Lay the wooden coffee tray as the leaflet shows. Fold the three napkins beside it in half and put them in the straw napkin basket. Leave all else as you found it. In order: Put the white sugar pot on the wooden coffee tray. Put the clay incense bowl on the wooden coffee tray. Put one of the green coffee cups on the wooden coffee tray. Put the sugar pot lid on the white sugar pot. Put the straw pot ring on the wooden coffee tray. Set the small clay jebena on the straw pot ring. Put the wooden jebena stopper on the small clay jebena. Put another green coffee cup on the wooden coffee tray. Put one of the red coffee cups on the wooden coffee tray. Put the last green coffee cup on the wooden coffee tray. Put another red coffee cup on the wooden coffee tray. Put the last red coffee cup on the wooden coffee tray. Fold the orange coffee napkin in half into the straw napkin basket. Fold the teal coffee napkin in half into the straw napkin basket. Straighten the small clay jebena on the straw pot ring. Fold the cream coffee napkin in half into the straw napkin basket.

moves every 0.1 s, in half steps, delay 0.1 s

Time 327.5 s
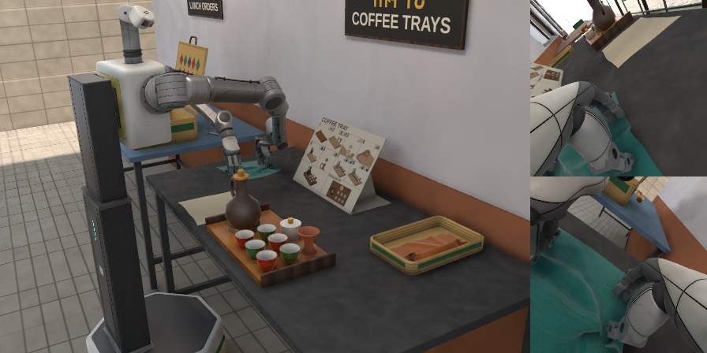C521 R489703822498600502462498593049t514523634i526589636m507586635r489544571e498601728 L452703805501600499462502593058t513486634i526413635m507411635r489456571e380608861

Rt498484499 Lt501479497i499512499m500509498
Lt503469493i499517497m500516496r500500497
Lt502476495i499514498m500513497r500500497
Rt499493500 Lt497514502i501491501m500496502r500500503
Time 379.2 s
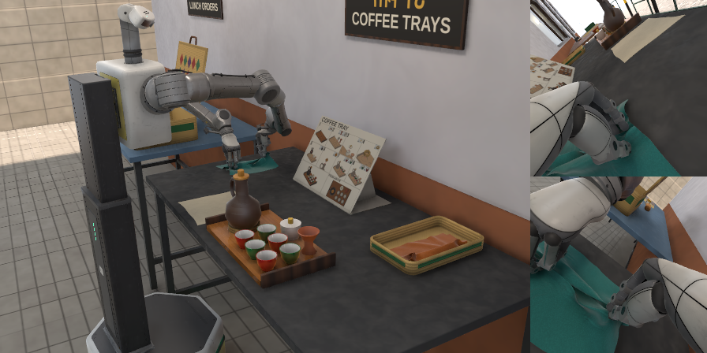C521 R489693830500600500452500588000t518545635i526552635m508555636r489547560e493596736 L452702816504600492457509590016t515471635i525439635m506438636r489456571e371612862

Rt502519493
Rt502519493
Rt502519493
Rt502519493
Rt502519493
Rt502519493
Rt502519493
Rt502519493 L498502494501500502500
Rt502519493 L500502494503500503500
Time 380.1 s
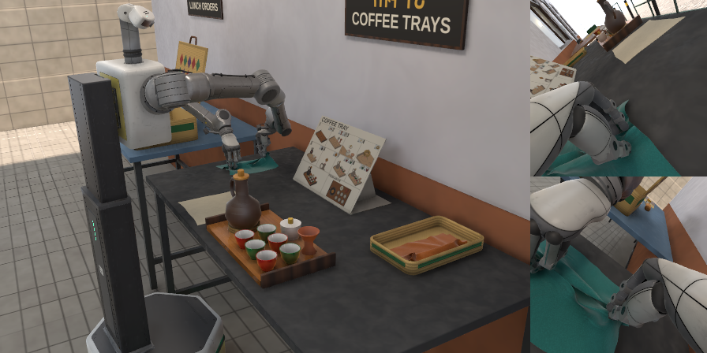C521 R489693830500600500452500588000t518545635i526552635m508555636r489547560e493596736 L452702816505599491457510590015t515470635i525439635m506438636r489456571e370612862

Rt502519493 L500502494505500503500
Rt502519493 L501502496507500502500
Rt502519493 L499502496505500503500
Rt502519493 L499502496505500503500
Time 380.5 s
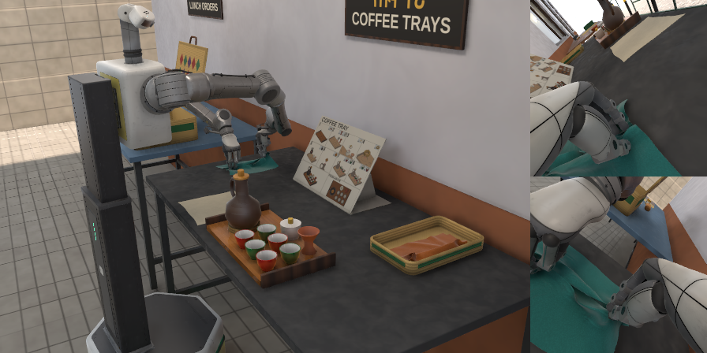C521 R489693830500600500452500588000t518545635i526552635m508555636r489547560e493596736 L452702816503600495457506590013t516468634i525439635m506438636r489456571e372610862

Rt502519493
Rt502519493
Rt502519493
Rt502519493 L499502496
Rt502519493
Rt502519493
Rt502519493
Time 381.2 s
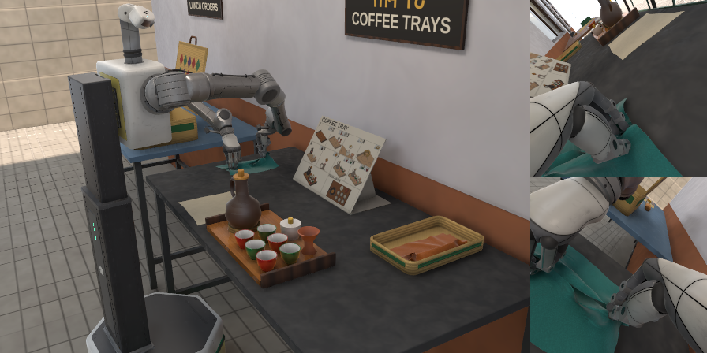C521 R489693830500600500452500588000t518545635i526552635m508555636r489547560e493596736 L452703816501600497457503590012t516467634i525439635m506438636r489456571e374609862

Rt502519493
Rt502519493 Lt502490500
Rt502519493 Lt502486500
Rt502519493
Rt502519493 Lt502488498
Rt502519493 L500504494
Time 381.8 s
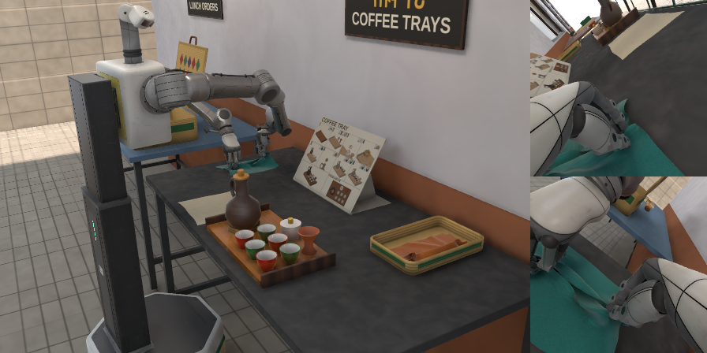C521 R488693830500600500452500588000t518545635i526552635m508555636r489547560e493596736 L452702816501600497457503590006t516461636i525439635m506438636r489456571e374608862

Rt502519493
Rt502519493
Rt502519493
Rt502519493
Rt502519493
Rt502519493
Rt502519493
Rt502519493
Rt502519493
Rt502519493
Rt502519493
Rt502519493
Rt502519493 L500504494
Rt502519493
Rt502519493
Rt502519493
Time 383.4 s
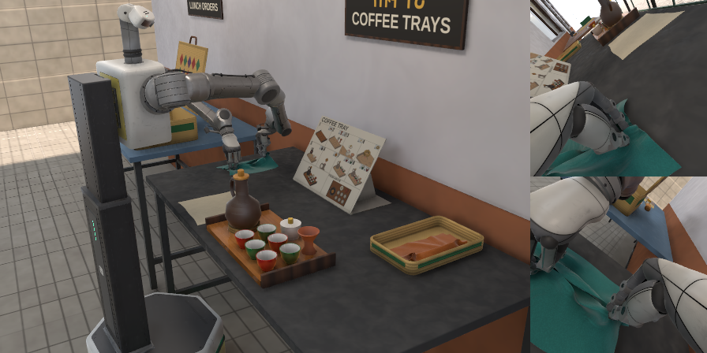C521 R489693830500600500452500588000t518545635i526552635m508555636r489547560e493596736 L452703816501600497457503590004t517459635i525439636m506438636r489456571e374609862

Rt502519493
Rt502519493
Rt502519493
Rt502519493 Lt501497499i500502500m501502500
Rt502519493 Li500505500m501506500
Rt502519493 Li500505500
Rt502519493 L499502496i500506499m500507499
Rt502519493 Li500507499m500507499
Rt502519493 Lm500507499
